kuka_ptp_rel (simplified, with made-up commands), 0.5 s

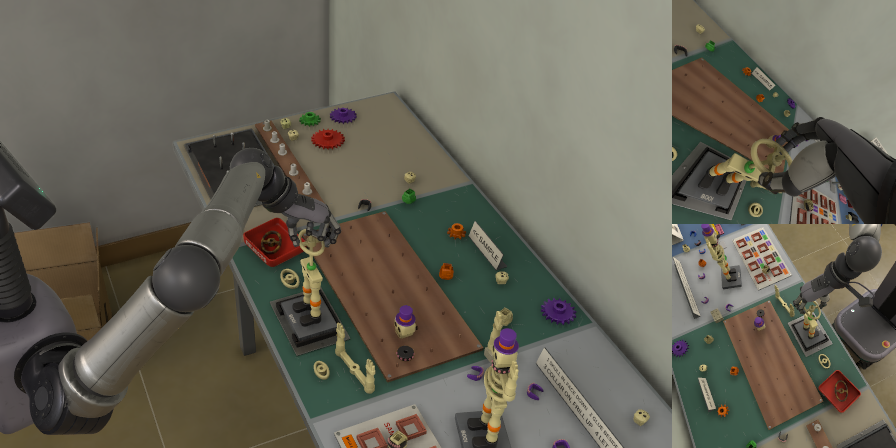R joints 143 18 49 89 -77 -72 83, 555 -62 203, 0 -2 -100, 89 -45 1, 39, tips 13 13 105, 20 63 105, 5 65 105, -9 36 47. Torso joints 617. Base. Camera -61 -1037 1245, 43 62 -66, 83 -56 1

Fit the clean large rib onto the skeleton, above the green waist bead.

PTP_REL {A1 -2.55, A2 0.59, A3 -1.41, A4 4.06, A5 -4.03, A6 3.06, A7 5.08}
GRIP(23.8)
SET_thumb({thumb_x -1.4, thumb_y 0.1, thumb_z 0.6})
